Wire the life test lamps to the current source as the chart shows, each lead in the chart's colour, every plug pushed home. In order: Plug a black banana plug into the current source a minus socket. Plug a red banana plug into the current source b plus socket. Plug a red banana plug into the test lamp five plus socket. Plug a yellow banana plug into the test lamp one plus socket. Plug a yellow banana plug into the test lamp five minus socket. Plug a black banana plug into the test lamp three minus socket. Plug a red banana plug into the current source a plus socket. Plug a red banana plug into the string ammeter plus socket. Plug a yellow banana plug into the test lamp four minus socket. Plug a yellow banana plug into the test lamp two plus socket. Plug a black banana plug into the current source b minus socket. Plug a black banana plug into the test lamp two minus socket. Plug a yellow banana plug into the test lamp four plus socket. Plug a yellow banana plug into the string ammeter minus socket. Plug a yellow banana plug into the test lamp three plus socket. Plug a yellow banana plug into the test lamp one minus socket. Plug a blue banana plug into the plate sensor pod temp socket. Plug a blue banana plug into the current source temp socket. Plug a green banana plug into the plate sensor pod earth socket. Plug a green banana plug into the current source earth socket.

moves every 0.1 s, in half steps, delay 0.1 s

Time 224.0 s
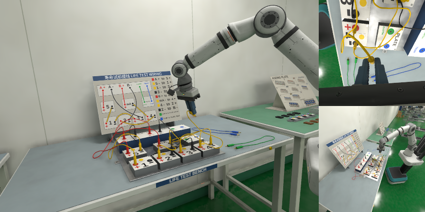C511 R536554475522597513449500586011e603463432

R431502442487552528500
R431502442491552529500
R429504444493554529500
R427506446496554531500
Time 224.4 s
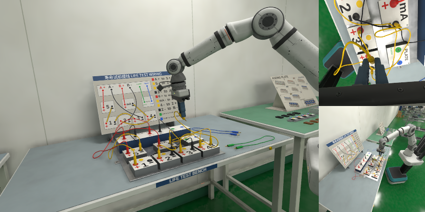C511 R524554465507600502478499598011e601464431

R429506448498552530500
R431506448502552532500
R432506452506552532500
R432506454508552531500
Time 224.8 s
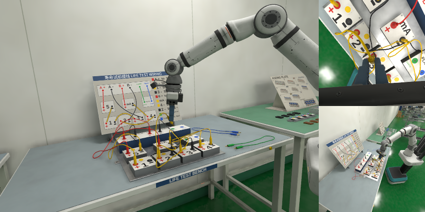C511 R508555453483599504519499598011e600463425

R435508457509550529500
R439510459513550529500
R443514462515550526500
R446518466517552526500
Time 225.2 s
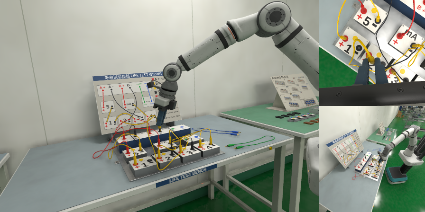C511 R495557444468593520552499585011e597464417

R448524470519550524500
R457544475521546522500
R467566480520542520500
R483584490514526513500
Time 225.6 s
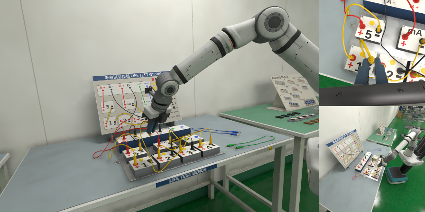C511 R487564439465585540574499567011e591469411

R494590497505512505500
R502578502
R502560500
R502532500
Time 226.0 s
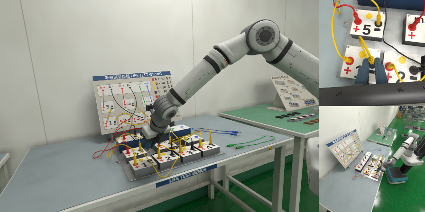C511 R485580438466582546580500560011e583479408

hold
hold
hold
R500500500
hold
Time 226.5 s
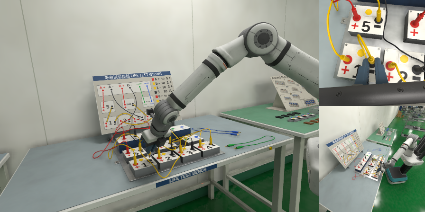C511 R485583438465582546580500560011e581480408

R500502500
R500508498
R500514496
R500516496
R500516498
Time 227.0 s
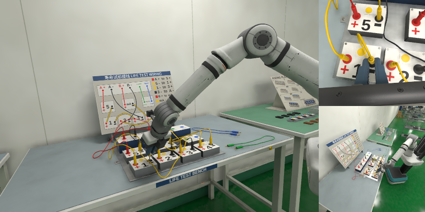C511 R485585438466582546580500560011e581481408

R500514500
R500512500
R500508500
hold
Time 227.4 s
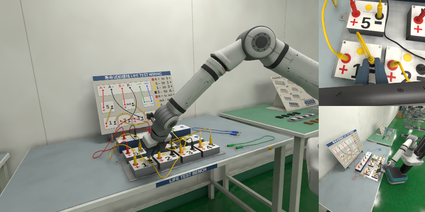C511 R485587438465582546580500560011e580483408

hold
R500512500
R500522500
R498528502
R498526502
